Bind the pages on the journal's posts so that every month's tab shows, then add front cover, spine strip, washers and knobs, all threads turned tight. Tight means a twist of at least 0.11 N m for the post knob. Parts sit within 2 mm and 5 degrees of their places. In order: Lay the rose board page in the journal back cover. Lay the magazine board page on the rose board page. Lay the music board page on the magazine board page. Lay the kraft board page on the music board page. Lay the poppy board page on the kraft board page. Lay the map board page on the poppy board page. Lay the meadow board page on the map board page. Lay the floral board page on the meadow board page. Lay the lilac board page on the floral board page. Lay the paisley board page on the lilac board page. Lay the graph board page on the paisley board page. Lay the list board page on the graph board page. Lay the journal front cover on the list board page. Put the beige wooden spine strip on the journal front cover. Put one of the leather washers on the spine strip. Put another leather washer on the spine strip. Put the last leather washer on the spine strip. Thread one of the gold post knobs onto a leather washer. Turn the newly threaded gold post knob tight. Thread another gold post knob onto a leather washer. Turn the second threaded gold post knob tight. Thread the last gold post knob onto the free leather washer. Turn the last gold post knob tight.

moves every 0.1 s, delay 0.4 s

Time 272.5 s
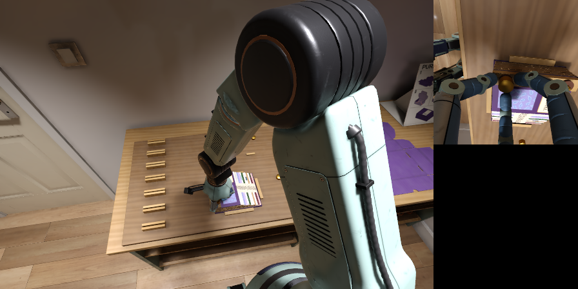C552 R501671322500600501515499599027t500478646i519511647m481511647e522528295 E491552

R500500500499444500500
R500500500499443500500
R500500500500444500500
R500500500500445500500
R500500500500443500500
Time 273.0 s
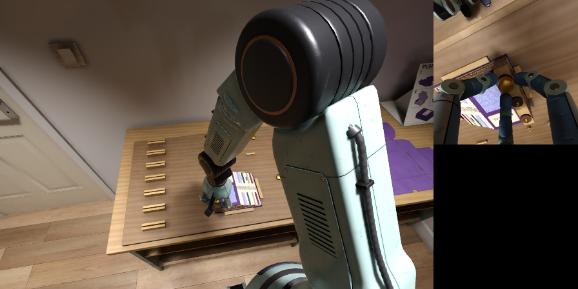C552 R501671322500600501423500563027t500478646i519511647m481511647e522528295 E491552

R500500500500444500500
R500500500500444500500
R500500500500444500500
R500500500500444500500
R500501500500444500500
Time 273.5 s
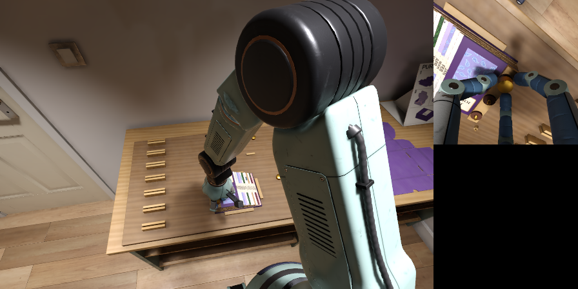C552 R501671322500600500407500464027t500478646i519511647m481511647e522528295 E491552

R500501500500445500500
R500500500499449500500
R500500500499457500500
R500501500500473500500
hold
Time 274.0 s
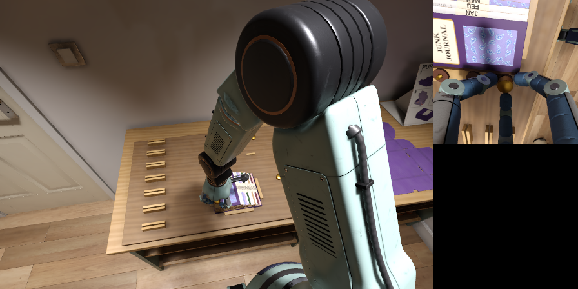C552 R501671322500600501484500401027t500478646i519511647m481511647e522528295 E491552

R500500500
R500499500500500500500
hold
R500500500500501500500t500504501i495497500m505497500
R500501500500506500500
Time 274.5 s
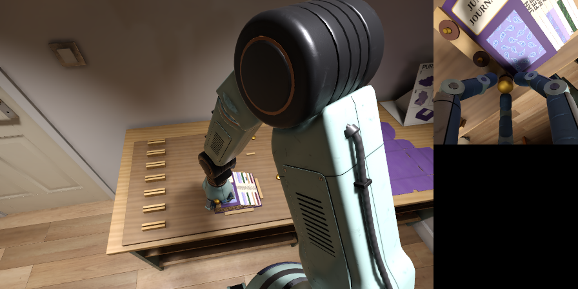C552 R501671322500600500545500410027t500478646i519511647m481511647e522529295 E491552

R500500500500512500500t500505500i495497500m505497500
R500500500500523500500m505497500
R500500500500534500500t500503498i496498498m504498498
R500500500500544500500t500508497i490495495m509494495
R501500500500551500500t500510495i487494493m511493493
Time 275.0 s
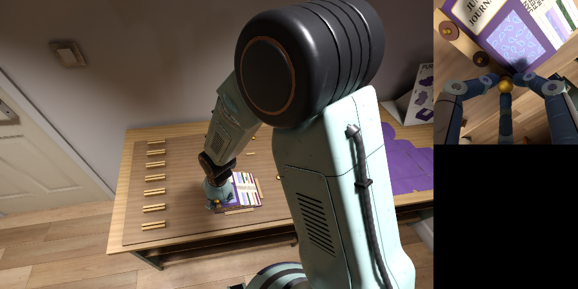C552 R501671322500600500542500409021t500481647i516509647m484509647e522529295 E491552

R501500500500554500500t500511496i486493493m512492493
R500500500500556499500t500511495i485493492m513491492
R500500500500557499500t500512494i484492491m515490491
R500500500501557500500
R501500500501556500500m515491491
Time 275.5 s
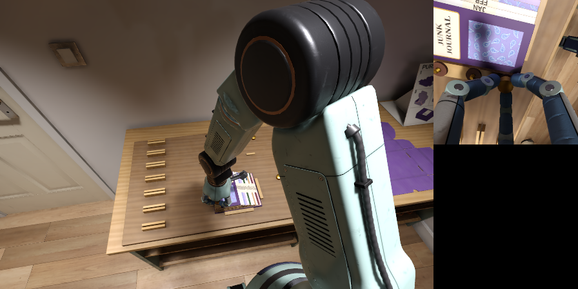C552 R501671322500600500475500403017t500483647i514508647m486508647e522529295 E491552

R500500499500556500500
R500500499500557500500
R500499500500557500500
R500499500500557500500
R500500500500556500500
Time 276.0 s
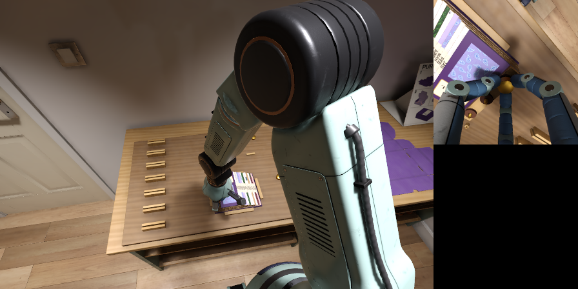C552 R501671322500600501404500472016t500484646i514508647m486508647e522529295 E491552

R500500499500556500500
R500500499500556500500
R500500500500557500500
R500499500500555500500
R500499500501557500500
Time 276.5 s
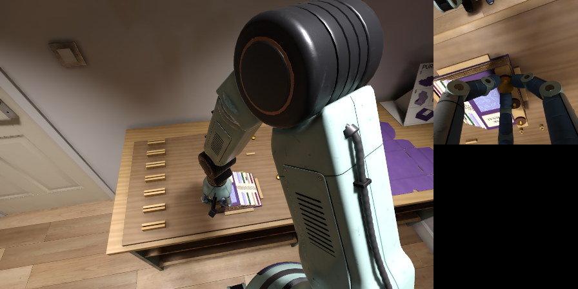C552 R501671322500600500428500570016t500484646i514508647m486508647e522529295 E491552

R500500500501557500500
R500500500500556500500
R500499500500555500500
R500499500500556500500
R500500500501556500500
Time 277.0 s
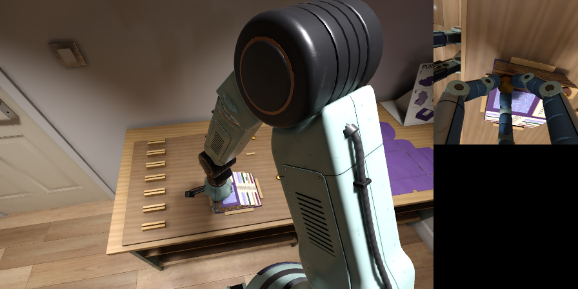C552 R501671322500600500524500597016t500484646i514508647m486508646e522529295 E491552

R500500500501555500500
R500499500500556500500
R500499500500556500500
R500500500500553500500
R500500500500535500500t500511495m516492491
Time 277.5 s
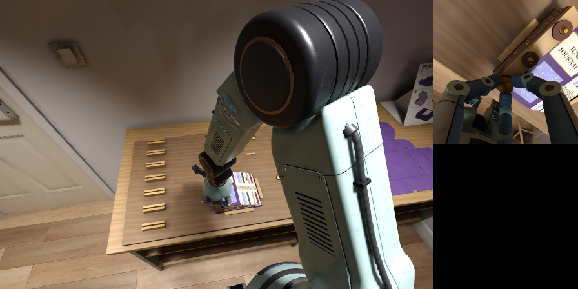C552 R501672322500600500596500528016t500484646i514508647m486508646e522529295 E491552

R500500500500516500500
Rt500509496i487492492m514494492
Rt500507497i489494494m511495494
hold
Ri488494494
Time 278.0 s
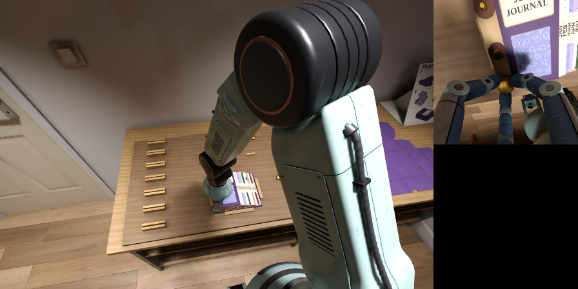C552 R501672322500600500581500441016t500484646i514508647m486508646e522529295 E491552

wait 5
R500500500500494500500t500504498i494497497m506497497
R500500500500485500500t500501500i499500500m501500500
R500500500500471500500t500498500i502501500m498501500
R500500500500459500500t500496500i504501500m497502500
R500499500500451500500i503501500
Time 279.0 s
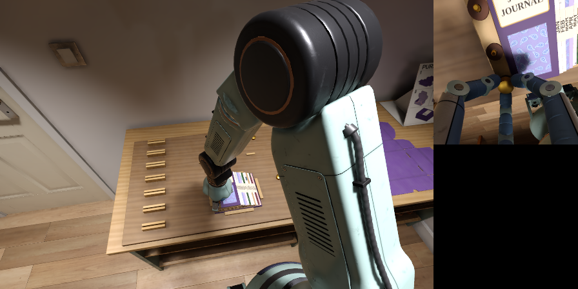C552 R501672322500600500579500439017t500483646i514508647m486508646e522529295 E491552

R500499500500446500500
R500499500500444500500t500499500i502501500m498501500
R500500500500445500500t500499500i501501500
R500500500500444500500m499501500
R500500500499443500500
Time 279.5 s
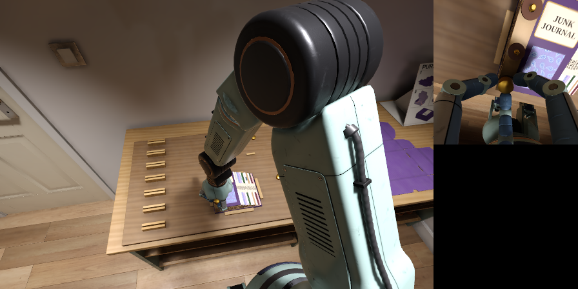C552 R501671322500600500600500503024t500479647i518510647m483510647e522529295 E491552

R499500500499443500500
R500500500500445500500
R500500500500444500500
R500500500500444500500
R500500500499445500500
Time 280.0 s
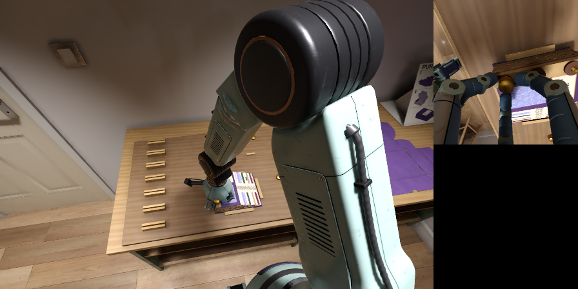C552 R501671322500600500547500588027t500478647i519511647m481511647e522529295 E491552

R500500500499445500500
R500500500500444500500
R500500500500443500500
R500500500500443500500
R500500500500444500500
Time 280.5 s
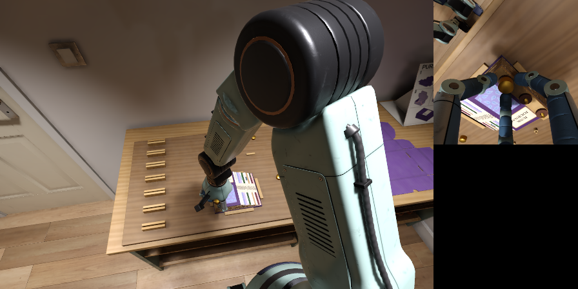C552 R501671322500600500449500586027t500478647i519511647m481511647e522529295 E491552

R500500500500444500500
R500500500499445500500
R500500500499444500500
R500500500500443500500
R500501500500443500500
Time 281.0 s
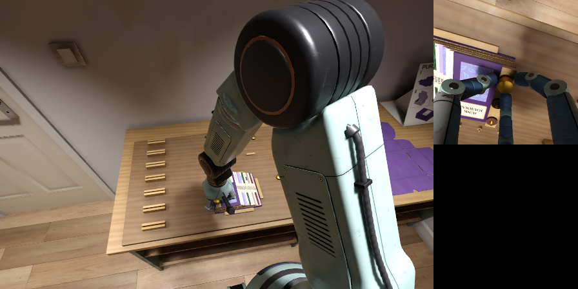C552 R501671322500600501400500498027t500478647i519511647m481511647e522529295 E491552

R500501500500443500500
R500501500500444500500
R500500500500446500500
R500500500500462500500
R500500500500478500500
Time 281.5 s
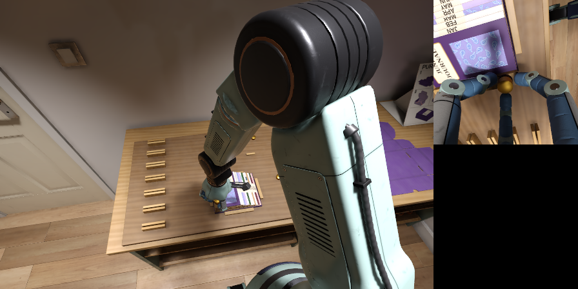C552 R501672322500600500451500413027t500478647i519511647m481511647e522529295 E491552

R500500500500491500500
hold
hold
R500500500500506500500t500505500i495497500m504498500
R500500500500513500500
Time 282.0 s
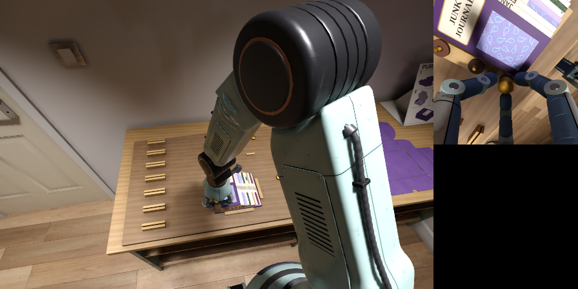C552 R501672322500600500520500402027t500478647i519511647m481511647e522529295 E491552

R500500500500523500500t500505500i495497500m504497500
R500500500500533500500t500501500m504497500
R500500500500544500500i499500499m505497500
R500501500500552500500t500505498i493497496m505497497
R500501500500555500500t500512495i484492492m512492492
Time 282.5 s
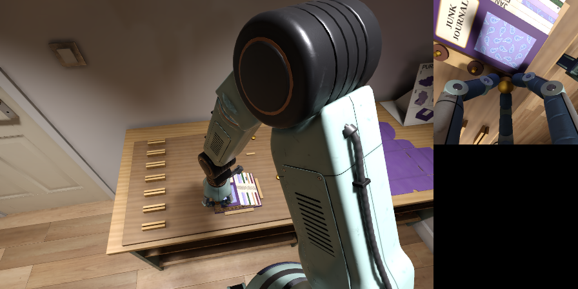C552 R501672322500600500507500400020t500482647i516509647m484509647e522529295 E491552

R500500500500555500500t500518491i478488487m518487487
R500499500500556500500t500518490i478488486m519487486
R500499500501556500500i480488487m519487487
R500499500500556499500t500517491
R500499500500556500500m518486487
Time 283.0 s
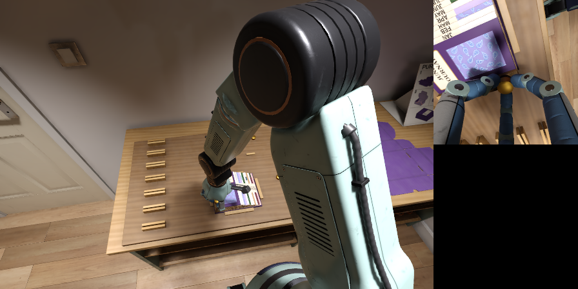C552 R501672322500600500427500432016t500483647i513508646m487509646e522529295 E491552

R500499500500557500500
R500498499500556500500
R500499499500556500500
R500499499501554500500
R500498499500546500500
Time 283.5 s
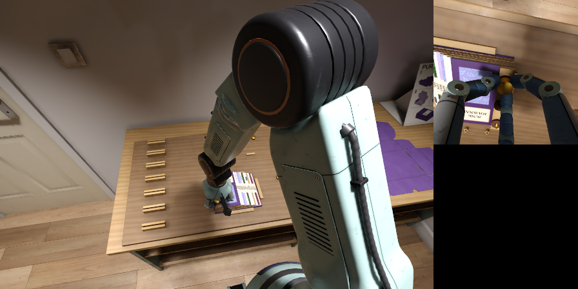C552 R501672322500600500404500529015t500484646i513508646m488508646e522529296 E491552

R500498499500535500500
R500499499500531500500m516483487
R500499499500528500500
R500499499500521500500i477492487m514480487
R500499499500514500500
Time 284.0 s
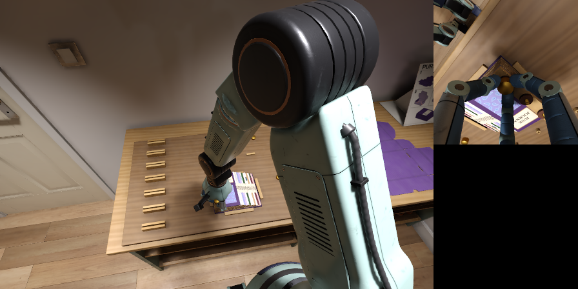C552 R501672322500600500467500594015t500484646i514506646m489510646e522529295 E491552

R500499499500511500500i476495487m513478487
R500498499500510500500
R501498499500510500500i476497488m513478487
R501498499500510500500
R501499499500510500500i476499488m513476486
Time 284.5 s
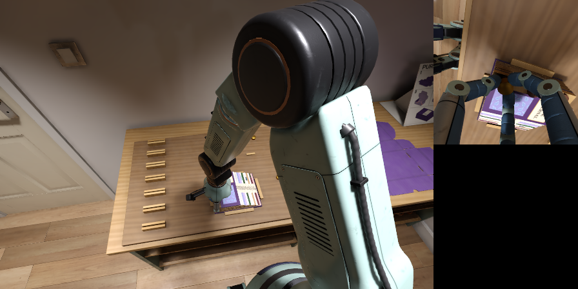C552 R501672322500600500505500600015t500484646i515503646m489511646e522529296 E491552

R501499499500510500500
R500500500500499500500i476500488m512475486
hold
Rt501517491i476501489m512475486
hold
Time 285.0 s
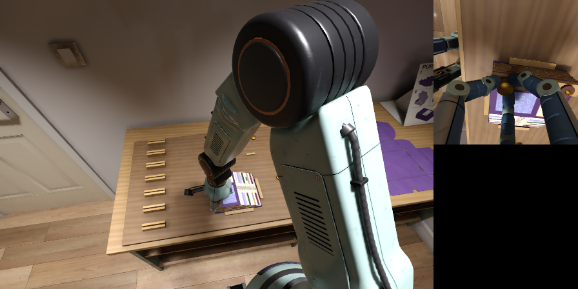C552 R501672322500600500524500597014t500484646i514503646m489511646e522529296 E491552

hold
Rt500513494i481498491m516488490
Rt500505498i493500497m506494497
Rt500499500i501500500m500501500
R501499500t500497500i503501500m498501500
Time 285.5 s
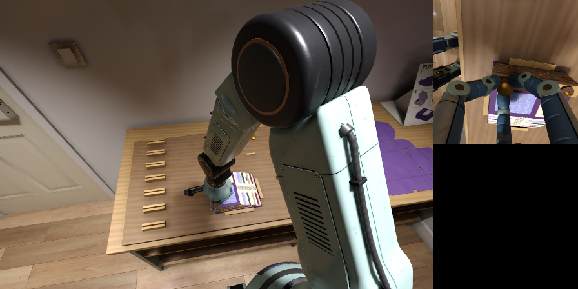C552 R501672322500600500521500598015t500485646i513504646m484505646e522530296 E491552

Rt500495500i504502500m496502500
Rt500493500i506506500m495504500
Rt500495500i505507500m497504500
Ri503505500m499503500
R500499500500499500500
R501490500500495500500
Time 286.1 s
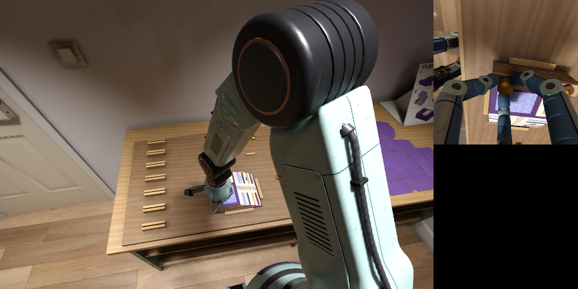C552 R501672322500600500521500598023t500480646i517506646m481508647e522529296 E491552

R503480501500489500500
R510482506500478500500
R518490510499468500500
R525497514499464500500
R530500517499462500500
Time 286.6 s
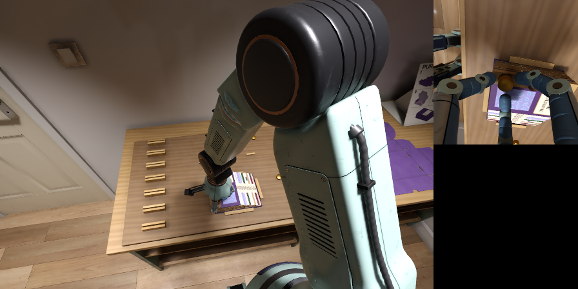C552 R501669322500600500516500599032t500476646i521511646m479511647e523528294 E491552

R533502517499462500500
R534503517500462500500
R535504517500463500500
R535505517500463499500
R536505518500462499500
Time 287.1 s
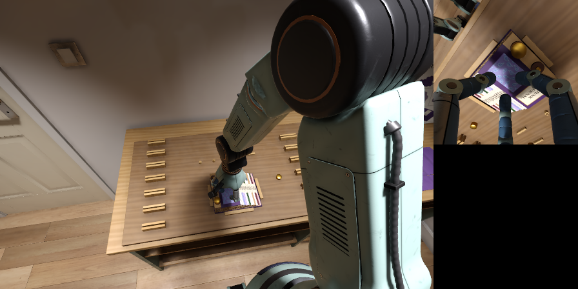C552 R513665329500600499456501590032t500476646i521511646m479511647e531525294 E491552

R537505518500462500500
R538506517500462500500
R537506517500462500500
R536507516500462500500
R537508516501461500500
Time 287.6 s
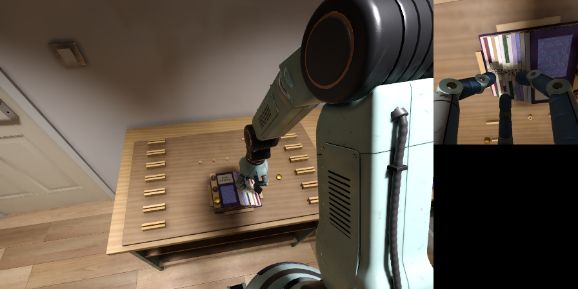C552 R533668339500600499409501541032t500476646i521511646m479511647e540527300 E491552

R536509516501461500500
R533510515500462499500
R528510513500462500500
R523510510501465500500
R515513505501474500500
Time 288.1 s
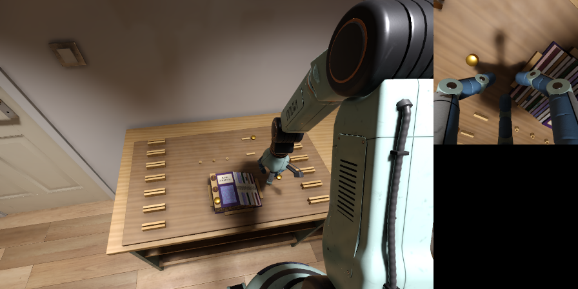C552 R553672348500600499404500471032t500476646i521511646m479511647e551532307 E491552

R506514502500484500500
R501510500500493500500
hold
hold
hold
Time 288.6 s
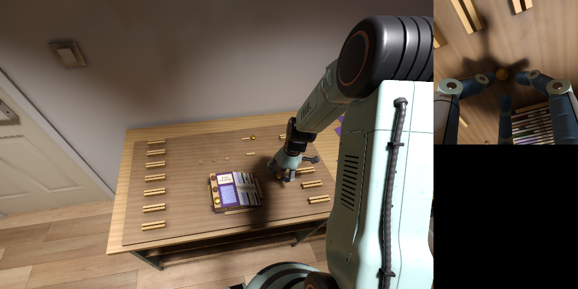C552 R565678353500600500436500423032t500476646i521511646m479511647e559538313 E491552

R500501501
R501502503501499500500
R502503504
R501504502501499500500
R500505501
R500505500
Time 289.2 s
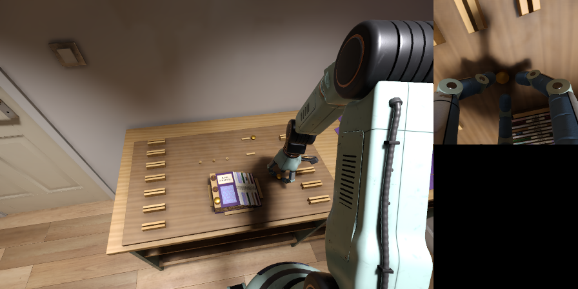C552 R565680353500600500439500421032t500476646i521511646m479511647e560540314 E491552

R500505500
R500505500
R500505500
R500505500
R500504500
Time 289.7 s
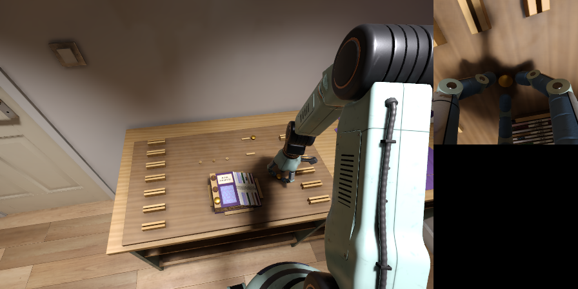C552 R566682354500600501440501420032t500476646i521511646m479511647e560541316 E491552

R500504500
R500503500
R500503500
hold
R500500500m500501500
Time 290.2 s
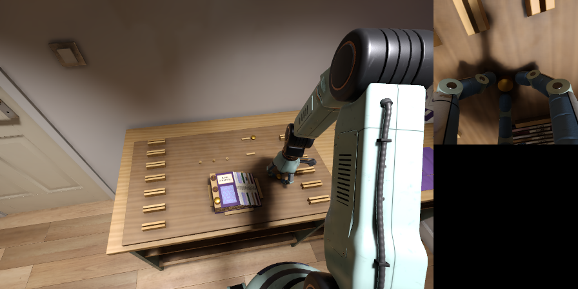C552 R566685354500600501440501420032t500476646i521511646m479511647e560543317 E491552

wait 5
Rt500504500i496499500m504498500
hold
Rt500504500i496498500m504498500
Rt500504500i496498500m504497500
Rt500504500i496498500m504498500
